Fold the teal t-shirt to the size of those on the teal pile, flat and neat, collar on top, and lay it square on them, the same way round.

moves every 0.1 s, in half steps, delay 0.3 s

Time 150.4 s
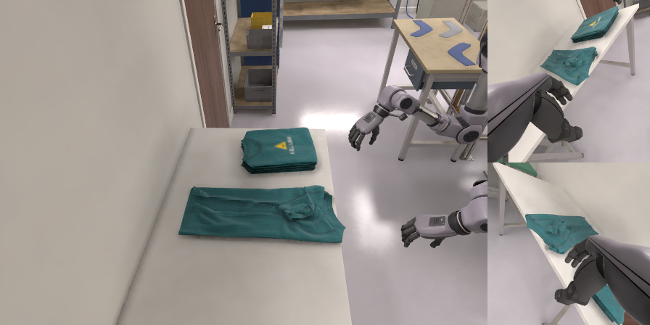C543 R612721508499600500408499462056t515511625i524582625m505582625r486582622l464583609e706703502 L622721390500600500586500449056t515489625i524418625m505418625r486418622l464417609e717700376

B496508493
B498504497
hold
hold
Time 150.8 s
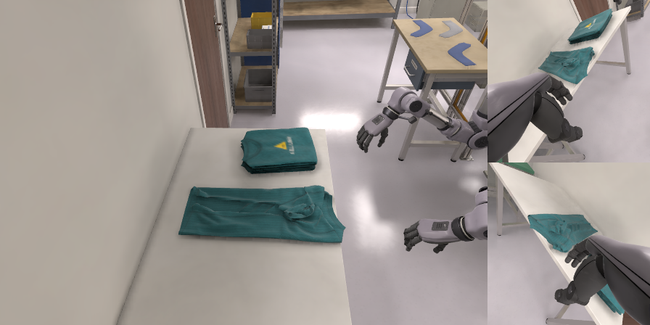C543 R618721504500600500406500466056t515511625i524582625m505582625r486582622l464583609e711703494 L622720387500600500584500445056t515489625i524418625m505418625r486418622l464417609e717700368

hold
hold
hold
R500506500 L500506500
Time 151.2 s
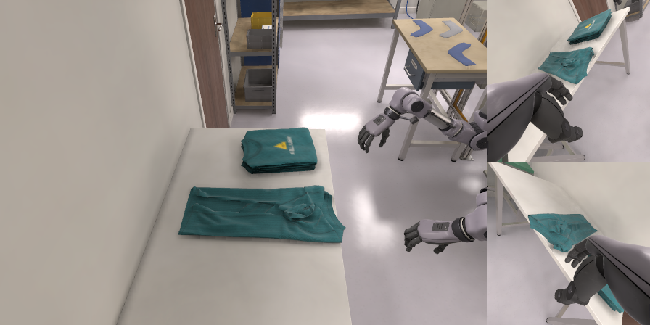C543 R619721504500600500406500467056t515511625i524582625m505582625r486582622l464583609e712703493 L622721386500600500583500445056t515489625i524418625m505418625r486418622l464417609e717700367

R500520500e500518500 L500520500e500518500
R500536500e500536500 L500536500e500536500
R500548500e502544501 L500546500e502544501
R500548500e504542500 L500548500e504542502
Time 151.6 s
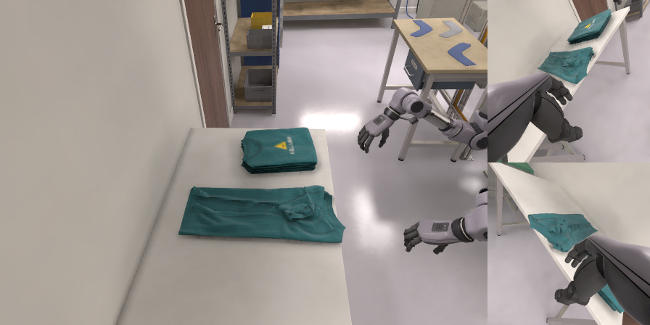C543 R619722504499600500406500467056t515511625i524582625m505582625r486582622l464583609e712703493 L622722386500600500583500445056t515489625i524418625m505418625r486418622l464417609e717700367

R502544501e503542499 L500546500e502542501
R500542500e500542500 L500544500e500542500
R500542500e500542500 L500542500e500542500
R500538500e498542499 L500536500e498542499
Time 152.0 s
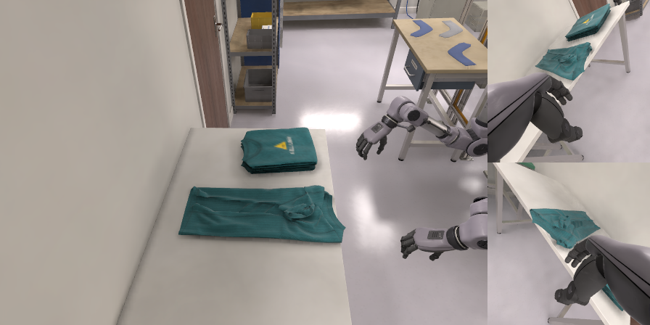C543 R619732504500600500406500467056t515511625i524582625m505582625r486582622l464583609e713712493 L622731386500600500583500445056t515489625i524418625m505418625r486418622l464417609e717708367

R500526500e494540499 L500526500e495540497
hold
hold
hold
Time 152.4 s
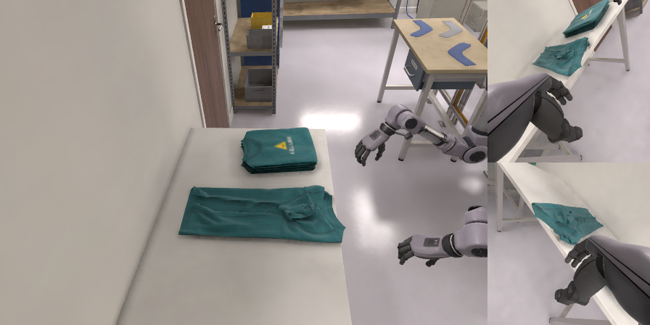C543 R619740504500600500406500467056t515511625i524582625m505582625r486582622l464583609e713721493 L622740386500600500583500445056t515489625i524418625m505418625r486418622l464417609e717717367

hold
hold
R492498498499496502500 L490496506502502501500
R483492493497494505500 L477492513504504505500
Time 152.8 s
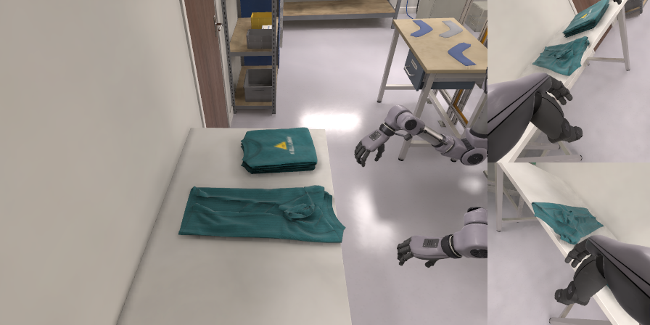C543 R619741504499600500406500467056t515511625i524582625m505582625r486582622l464583609e712723493 L622740386500600500583500445056t515489625i524418625m505418625r486418622l464417609e716720367

R472488492496492507500 L467490519505506507500
R467486489496488507500 L461488522505508507500
R458486485495486509500 L450486530505510507500
R450484483495484509500 L438484535505512507500
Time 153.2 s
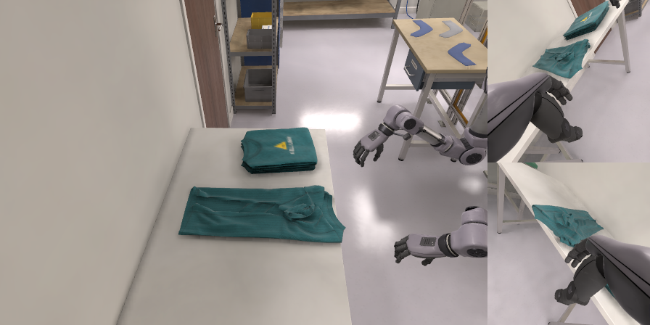C543 R617740503497600499407497464056t515511625i524582625m505582625r486582622l464583609e711723493 L619739388498600502582503443056t515489625i524418625m505418625r486418622l464417609e714720367

R441482478495482509500 L427484543505514507500
R433484476495482509500 L422486549505516507500
R429490472497482505500 L416490555504518505500
R426494470499482502500 L415492559503516504500
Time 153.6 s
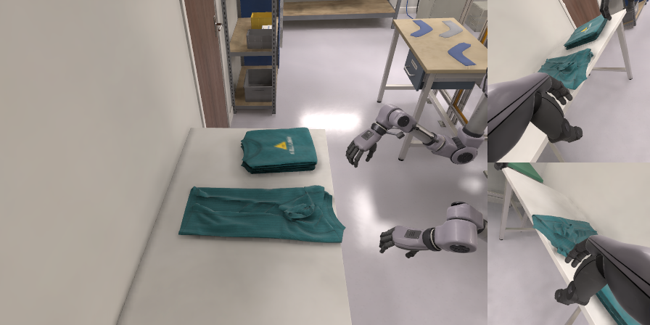C543 R607736499492600495412490454056t515511625i524582625m505582625r486582622l464583609e703723495 L607736395493600506577509437056t515489625i524418625m505418625r486418622l464417609e703723374

R425498467500484500500 L416494560499514502500
R430500470503486499500 L421498560498514499500
R438502472504488497500 L427502556496514498500
R443502475505490496500 L438502549495512497500
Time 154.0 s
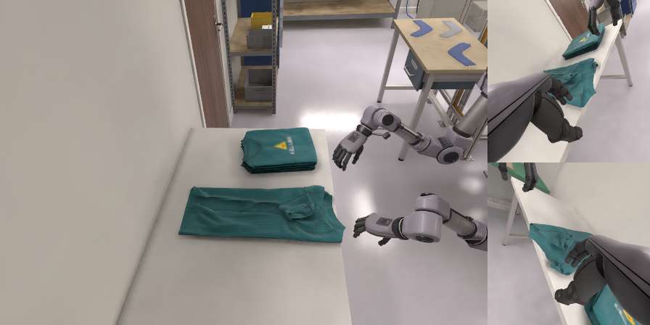C543 R591734493490599492419487443056t515511625i524582625m505582625r486582622l464583609e688720493 L589734408491599510568513428056t515489625i524418625m505418625r486418622l464417609e684722387

R453502477505494496500 L451502542495508497500
R464502483502496496500 L462504534495506497500
R473504486502496496500 L470504527495506497500
R479504489504496497500 L475504521496504498500
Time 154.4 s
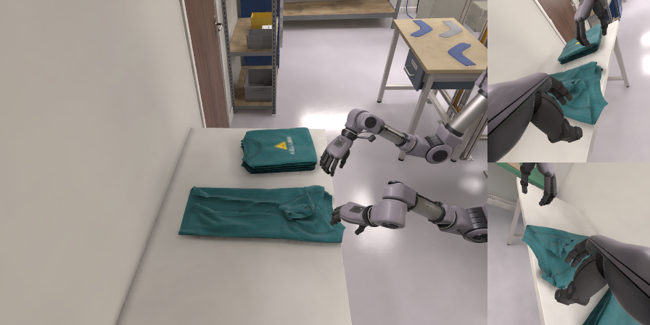C543 R578735487493600495424491436056t515511625i524582625m505582625r486582622l464583609e673715489 L574735419494600507561509421056t515489625i524418625m505418625r486418622l464417609e666716399

R488500493 L485502510498502499500
R497500496
L502500501
hold
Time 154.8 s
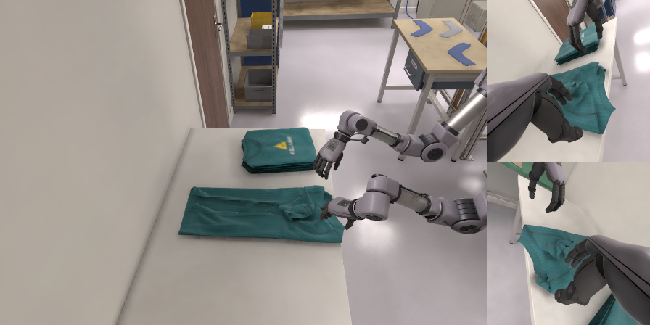C543 R572735485496600496426495433056t515511625i524582625m505582625r486582622l464583609e665711487 L568736424497600504558505419056t515489625i524418625m505418625r486418622l464417609e659711404

hold
hold
R496504498501496498500t500504500i500497500m500497500r500497500l501497500 L498506504498502499500t500495500i500503500m500504500r500504500l501503500
R492506498501492498500t500506500m500499500r500496500l501496500 L496512507498506499500t501494499m500502499l501505500
R488508498501488498500t501520497i499490499m500495499 L493516510498508499500t501479497i499510499m500505499
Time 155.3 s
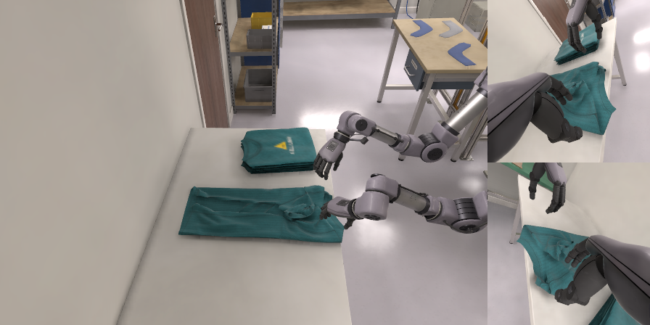C543 R572735484496600496426495433056t515511625i524582625m505582625r486582622l464583609e665710486 L568736425497600504558505419056t515489625i524418625m505418625r486418622l464417609e658710404

R486512497504484497500t500501500i500498500m500498500 L493522512496510498500t500499500i500502500m500502500l500501500
R485520494504480497500i500501500 L493528514496512498500t500492499i500505500m500504500r500501500l500501500
R483526493504476497500 L492536516496514498500t500509501i500497501m500500501
R483536493503474499500 L493542514496514498500
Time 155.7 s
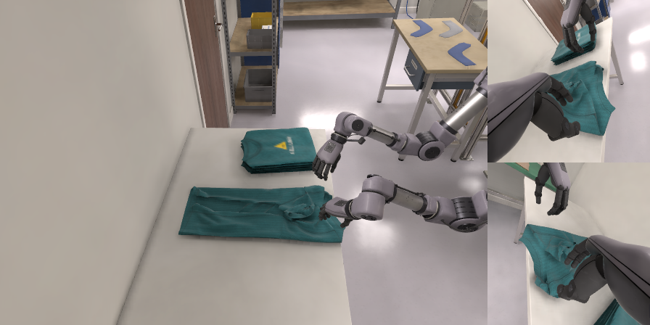C543 R571737484498600497430496428038t516524623i523575625m505578624r486579622l465579609e663709487 L567738426498600503554504416037t515475623i523425625m505422625r486422622l465422609e657710405

R483542493503472499500 L494544511496512498500t500507501
R487542495501472498500 L496542507498510499500
R488542496501474498500 L497540505500508500500
R493540496500480500500 L498534504
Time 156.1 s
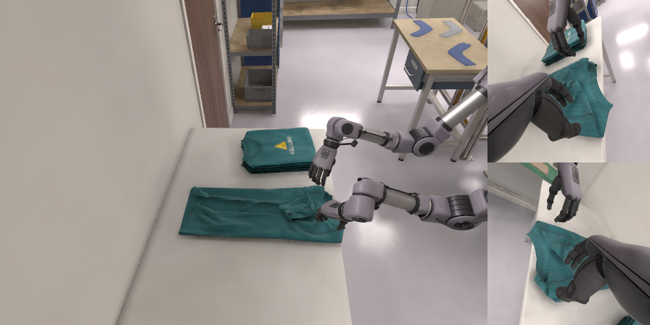C543 R567744483499600500445499417047t515516625i523578625m505579625r486578622l465579609e657705489 L566746429500600500546500411045t515482624i523423626m505423626r486422622l465422609e654708406

R495536497500484500500 L500530500500504500500
R496530498500488500500 L502522501
R498522499501492503500 L499514502
R500512500 L500508500
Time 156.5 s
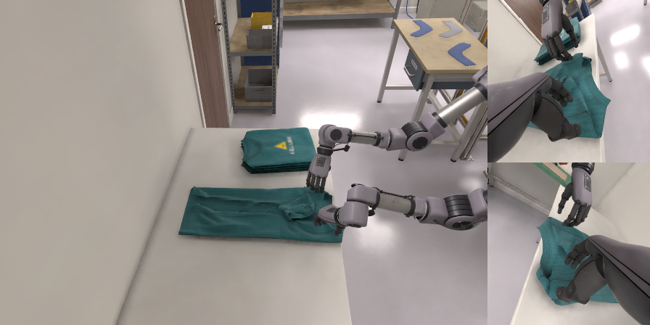C543 R565753482501600500460500408047t515516625i523578625m505579625r486578622l465579609e650699491 L565754430500600500541500409046t515484625i523423626m505423626r486422622l466422609e652707405

hold
hold
hold
hold
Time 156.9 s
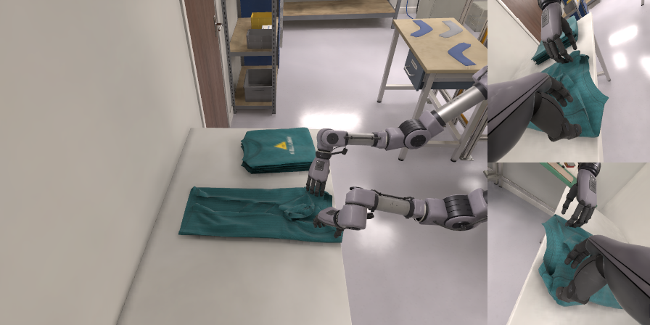C543 R565757482500600500465500406047t515516625i523578625m505579625r486578622l465579609e648697492 L565757430501600500540500408046t515484625i523423626m505423626r486422622l465422609e652707404

hold
L502500501
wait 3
R501506503 L499504502
R503512504 L499510502
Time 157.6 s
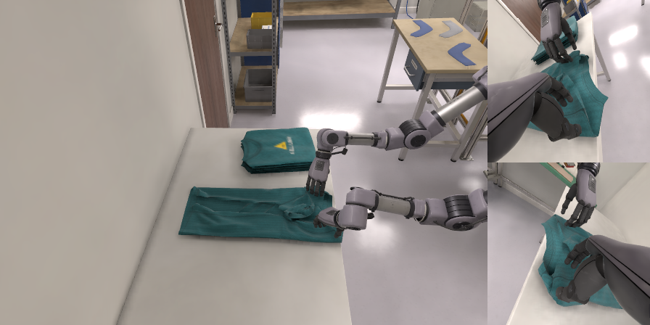C543 R565757482500600500465500406047t515516625i523578625m505579625r486578622l465579609e648697492 L565757430500600500540500409046t515484625i523423626m505423626r486422622l466422609e652707404

R503518506498498499500 L500516500501500503500
R503520506 L501518498
R502518505 L501518498
R500512504 L500514500
R501506503
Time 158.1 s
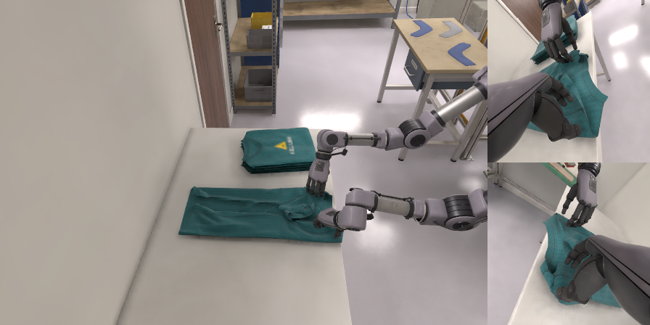C543 R565759482500600500465500406047t515516625i523578625m505579625r486578622l465579609e648697493 L565759430500600500540500408046t515484625i523423626m505423626r486422622l465422609e652707404

hold
hold
hold
hold
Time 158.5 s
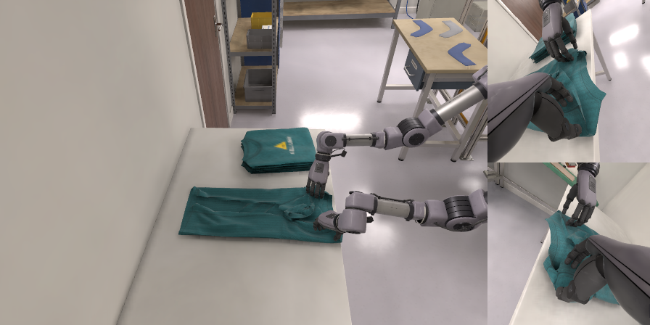C543 R565762483500600500465500406047t515516625i523578625m505579625r486578622l465579609e647697494 L565762430499600500540500409046t515484625i523423626m505423626r486422622l466422609e652707404

hold
R500502500 L500502500
R500506500 L500504500
R498508499
R500508500 L498504499
R500508500
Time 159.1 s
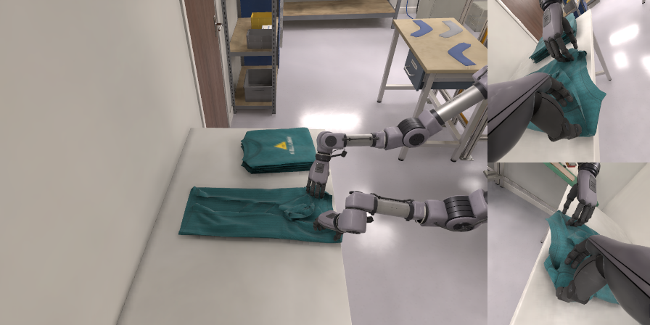C543 R565762483500600500465500406047t515516625i523578625m505579625r486578622l465579609e648697494 L565762430499600500540500409046t515484625i523423626m505423626r486422622l466422609e652707404

R500508500 L500504500
R500506500
R502508501 L502504501
L503504499
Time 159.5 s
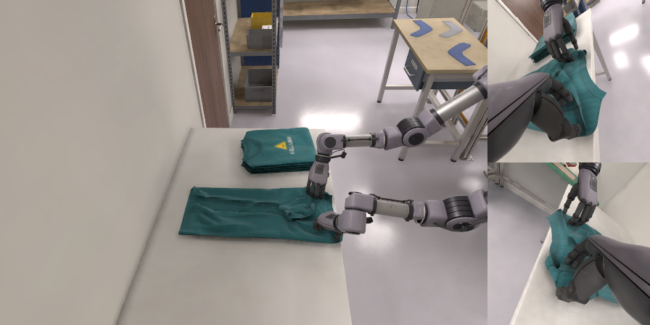C543 R565764483500600500466500406047t515516625i523578625m505579625r486578622l465579609e647696494 L565763430499600500540500409046t515484625i523423626m505423626r486422622l466422609e652707404

R502506501501500498500m500500501 L501504498
L500504500
R502508501 L500504500
Rt500503500i500497501m500498501r500497500l501497500 Lt500496500i500504500m500504500r500504500l501503500
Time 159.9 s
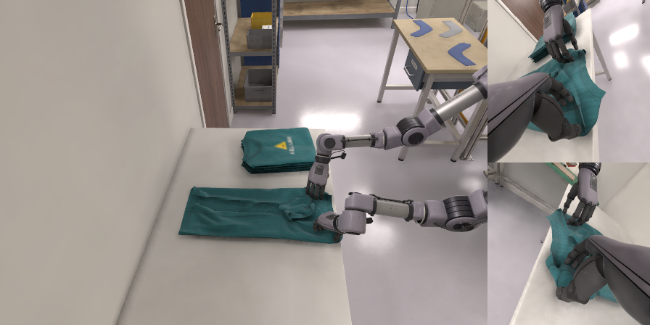C543 R565764483500600499466499406047t515516625i523578625m505578625r486578622l465579609e647696494 L565764430499600500540500408046t515484625i523423626m505423626r486422622l466422609e652707404

Rt500508499i500497500m500499500r501494500l501494500 L501504498t501486498i499508499m500504499r501507500l501506500
Rt501523495i499489498m500495499 L503506499t502472493i499515497m500508498l501506500
R504506502t503534490i499482496m500490498r500495500l501495500 Lt502470491i499516496m500509498r500505500l501505500
R505506503t502521494i499487498m500492499r500496500l501496500 Lt501485496i499509498r500505500l501505500
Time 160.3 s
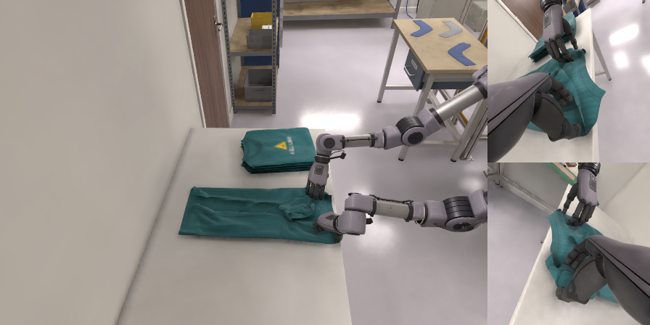C543 R565764483500600499466499406046t515516625i523577625m505577625r486578622l465578609e646695494 L565764430499600500540501408045t515483625i523423626m505424626r487423622l466423609e652707404

Rt500503500i500495500m500494500r501494500l501494500 L502504501t500501501i500502500m500504500r501506500l501506500
R504508502t499494503r501494500l501494500 Lt499507504i500501501r501506500l501506500
Rt499493504i500499501m500497501r501494500l501495500 L502506501t499508504i500500501m500501501r500505500
Rt500493503i500501501l501496500 L503506499t499507503i500499501r500504499l501503500
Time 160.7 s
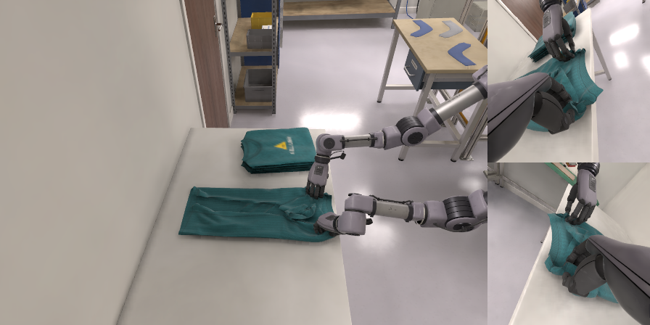C543 R565765483500600499466499406008t517544618i522564623m505570623r487571622l467571609e646695494 L565765430499600500540501409006t517456618i522437623m505433624r487431622l467431609e652707404

Rt500495502m500498501r500497500 Lt500505502m500501501r500503499l501503500
Rt500496501r500499500l500499500 Lt500505501r500501500l500501500
Rt500494501i500505501m500501501r500503500l499503500 Lt500508501i500496501m500498501r500497500l499496500
Rt500490501i501507501m500503501r499507500l498508500 Lt499511502i501493501m500496501r499492500l498492500
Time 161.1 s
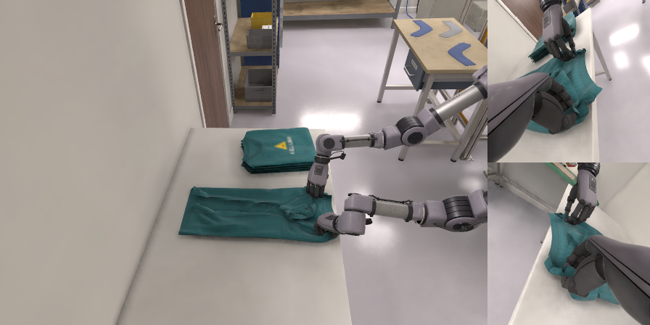C543 R565765483500600499466499406015t515536623i522563624m505568624r488564622l468564609e646695494 L565765430499600500540501408012t516463622i522438624m505435624r488437622l469437609e652707404

Rt499491501i501508501m500504501r499508500l498508500 Lt500510502i501493501m500495501r499492500l498492500
R505508503i501508501 Lt500509501i501493501m500495500
Rt500497500i501508501m500503501 Lt500508501i501494501
Ri501507501 Lt500508501
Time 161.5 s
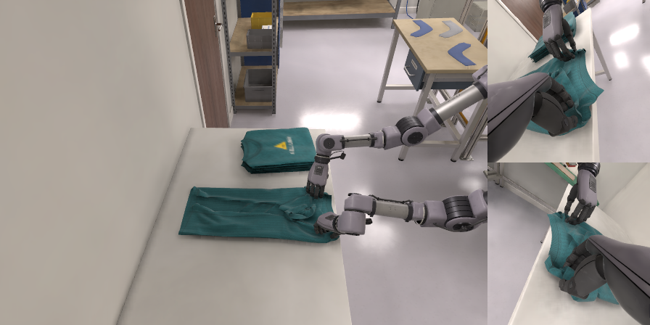C543 R565764483500600499466499406023t516528624i522565624m505569625r488566622l468567610e646695494 L565764430499600500540501408020t515469623i522435625m505433625r488435622l468434609e652707404

Ri501506501m500502501 L504506497m500498501
Rt500503500i500499501m500498501r500497500l501497500 Lt500499500i500502500m500502500r500503500l501503500
R505508498t500508499i500498500m500499500r500495500l501495500 Lt500493499m500501500r500505500l501505500
Rt502524494i499490498m500495499 Lt502478494i499510498m500504499
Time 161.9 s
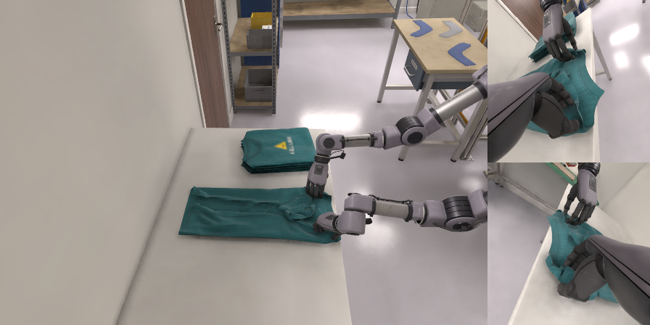C543 R565764483500600499466499406034t515522624i523570625m505571625r487572622l467572609e646695494 L565764431499600500540501408031t515476624i523430625m505429625r487430622l467429609e652707404

Rt504535486i499483495m500491498r500496500l501496500 L504506500t503466487i499517495m500508498r500503500
Rt504535482i498480493m500489497r500497500 Lt504464482i498521492m500511496r500502500l500502500
Rt503523487i499484494m500490497r500496500l501496500 Lt503476487i499517494m500510497r500503500l501503500
R505508503t502517492i499485495m500492498r500496500 L503506499t503482491i499516494m500508498r500504500l501504500
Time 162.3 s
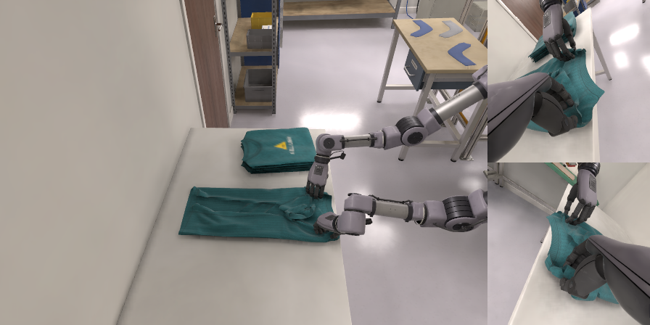C543 R565765483500600499465499406012t516539621i522564624m505568624r487567622l468567609e646695494 L565764430499600500540501409013t516462621i522436624m505432624r488434622l468434609e652707404

Rt502513494i499487496m500493499r500496500l501497500 Lt502486494i499515496r500504500l501504500
Rt501508498i499490498m500495500l501497500 Lt502491497i499512497m500506499r500504500l501503500
Rt500502500i499492499m500496500r500497500 Lt501497500i499509498m500504500r500504500l501503500
R505510503t501511496i499488497m500493499r500497500l500498500 Lt501493498i499511497m500505499r500504500
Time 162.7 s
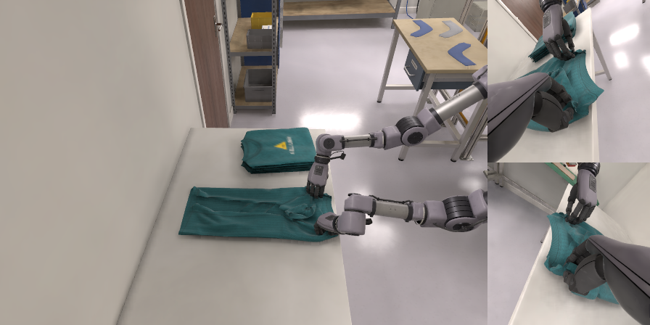C543 R565765483500600499466499406002t516546619i522562624m505564623r488563622l469563609e646695494 L565765430499600500540501408000t516452618i522438624m505436624r488437622l469437609e652707404

Rr500497500l500498500 Lt501494498i499510497l500502500
R507510504t503523488i499482493m500490497 Lt503483491i499516494m500508497r500503499l500502500
Rt504529483i498478491m500488496r500498499l500498500 Lt504473484i498521491m500511496
R507508504t504529482i498478490m500488495r500498499 Lt505472483i498522490
Rt504529482i498477490r500498499 Li498523490m500511496
Rt504529482i498476490m500487495r500497500l500499500 Lt505471482m500512495r500502500l500501500
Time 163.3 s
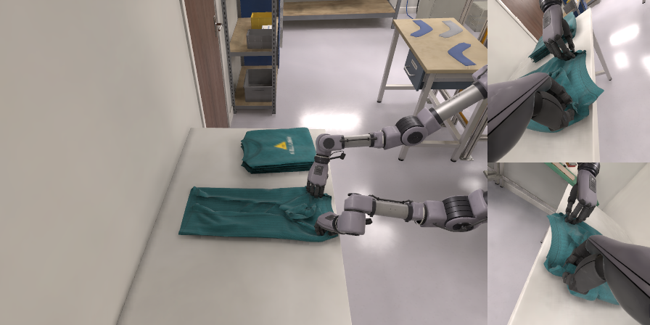C543 R564764483500600499466499406002t516545620i522561625m505562625r488559622l469559609e646695494 L565764430499600501540501408000t516454620i522440625m505438624r488442622l470442609e652707404

Rl500499500 Li498524489
R507510504t505530482l500499500 L505506498m500513495r500502500l500501500
Ri498475489l500499500 Li498525489l500501500
hold
Rt505530481m500486494r500497499l500499500 Lt505471482r500502500l500501500
hold
Lm500514494
Lt506471481i498526488
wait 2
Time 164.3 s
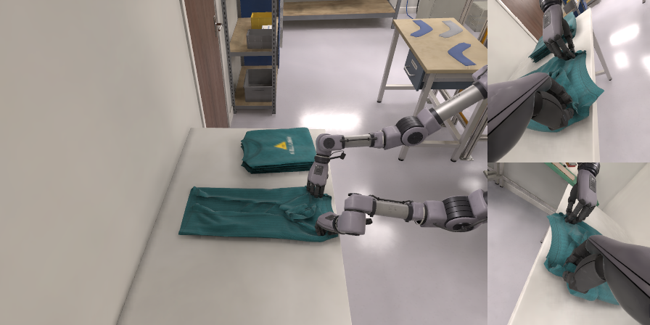C543 R565764483500600499466499406001t516546620i522562625m505562625r488557622l470556610e646695494 L565764430499600500540501408000t515452620i522439625m505438625r489445622l470445609e652707404

R510506503501502498500 L506504497
R516502504 L509500496
R520498504500504500500i498474489 L511494492501500498500
R521492502500506500500 L511490492
R520488501500506500500 L509486491502498501500
R518484500497506501500l500499500 L509482491
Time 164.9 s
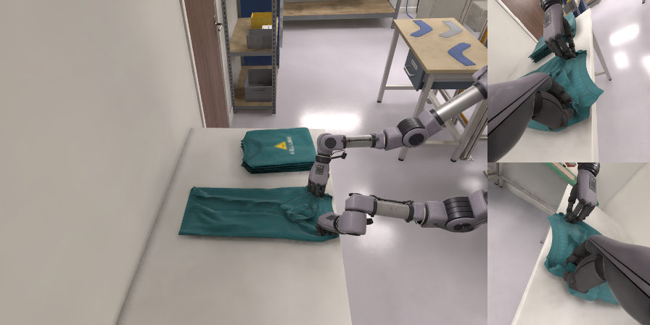C543 R566764483500600499465499406001t516546620i522562625m505561625r488557622l470556610e648697494 L566764430499600501540501408000t515452620i522439625m505438625r489445622l470445609e653707403

R520480501497506501500t505531481 L509480491504498502500
R523476503497508501500 L512478490504498500500
R523474503496508503500i498473488 L513474489504498500500
R523470503495508502500m500486494r500498499 L511468488506498501500
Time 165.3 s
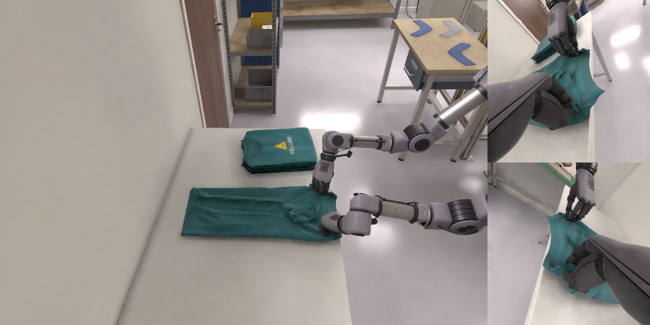C543 R570761483499600498461498408000t516546620i522562626m505561625r488556622l470556610e654703493 L568760428499600502541502409000t515452620i522439625m505439625r489445622l470445609e655709402

R521464502495510502500t505531480 L510464489506498501500
R519460503492510502500 L508458489507498504500
R516454504491510504500 L510454489509498505500
R517448507490512506500 L511448488512498504500
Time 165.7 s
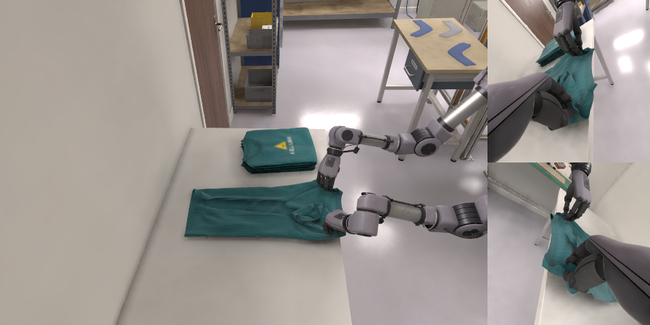C543 R575755484497600495455494411000t516546621i522563626m505561625r488556622l470555610e662709493 L570754426498600506543507410000t515452620i522439625m505439625r489445622l470445609e658712401

R515442506487512507500 L508442489513498505500
R513438505485512508500 L508438489514496507500
R511434506485512508500 L506434492516496508500
R509434505486510509500 L505434491515498506500
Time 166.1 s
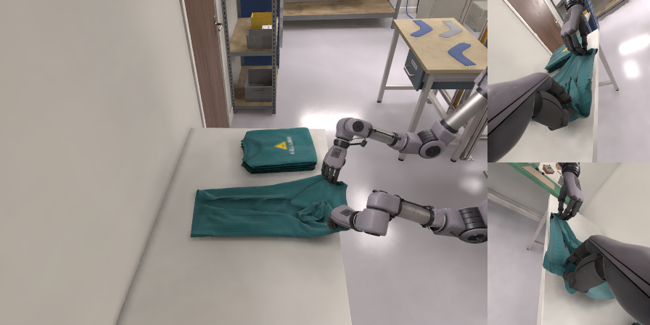C543 R579744484492599488448486416000t516546621i522563626m505561625r488556622l470555610e668713494 L572744424494599513544514411000t515452620i522439625m505439625r489446622l470445609e661714397

R503432504486508509500 L501434494513500505500t506471482
R499434502489506508500 L497434496512500507500
R498434504489506508500 L496434498512498507500l500501500
R496438503489506508500 L496436498511498506500r500501500
